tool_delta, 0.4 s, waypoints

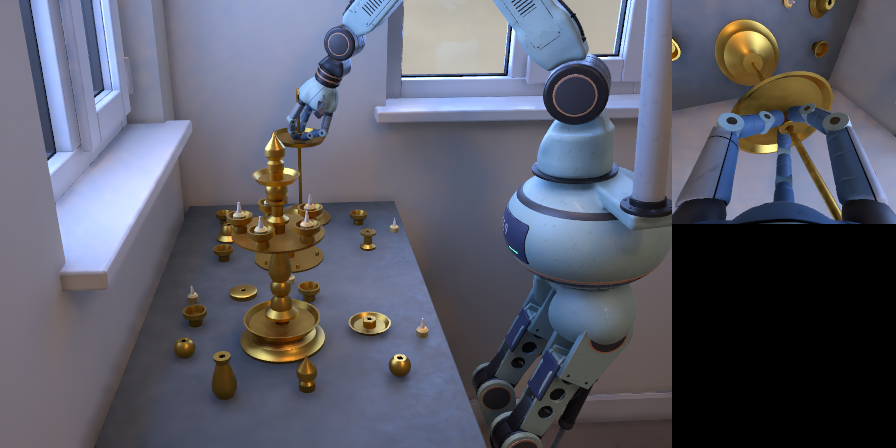R -85 429 1553, -41 89 21, -80 -46 39, 15, tips 0 -9 142, 12 6 145, -21 12 147. Base. Camera 648, 0 39 92, 100 1 0

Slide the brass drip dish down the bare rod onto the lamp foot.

R502461574502501500486t500501501i487500494m519490490 B500499500
